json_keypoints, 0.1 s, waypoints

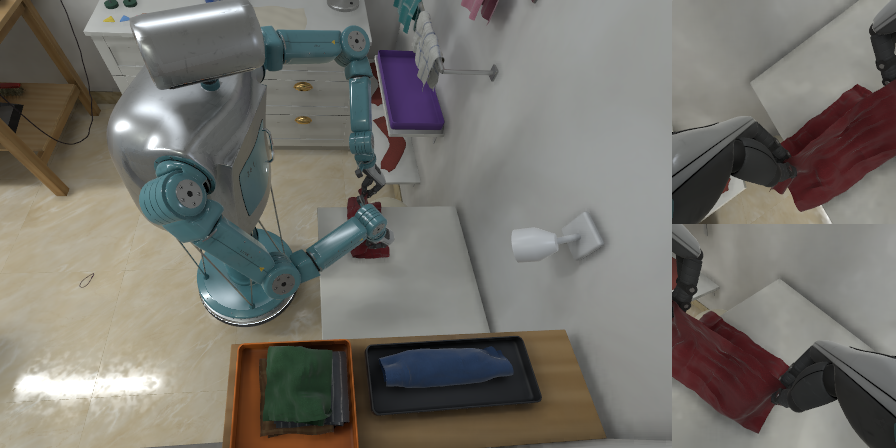R 496 -25 80, -33 6 -94, 92 22 -31, 0, tips 14 41 125, 19 52 126, 5 47 124. L 453 163 79, -28 -21 -94, -92 -22 32, 0, tips 15 -43 124, 20 -52 126, 5 -47 126. Base. Camera 401 -573 1079, -2 51 -86, 98 17 8
{"right": {"points": [536.0, -32.7, 192.7, 486.7, -27.2, 83.0, 505.2, -22.7, 76.7], "thumb": [14.1, 41.0, 124.6], "index": [18.8, 51.6, 125.9], "middle": [4.6, 47.3, 124.3]}, "left": {"points": [486.3, 188.3, 191.6, 443.9, 160.4, 82.4, 462.3, 164.9, 75.9], "thumb": [15.5, -43.0, 124.3], "index": [20.2, -52.2, 126.0], "middle": [5.2, -47.3, 125.5]}, "base": [0.0, 0.0, 0.000]}

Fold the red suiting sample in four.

{"right": {"points": [552.7, -28.3, 180.5, 504.3, -22.7, 70.4, 522.8, -18.3, 64.3], "thumb": [17.1, 60.5, 117.3], "index": [19.8, 37.2, 119.8], "middle": [4.9, 42.5, 122.0]}, "left": {"points": [503.1, 192.3, 179.3, 461.8, 164.7, 69.6, 480.2, 169.2, 63.3], "thumb": [16.7, -59.9, 116.9], "index": [19.5, -38.3, 120.2], "middle": [4.8, -40.8, 121.5]}, "base": [0.3, 0.1, 0.000]}
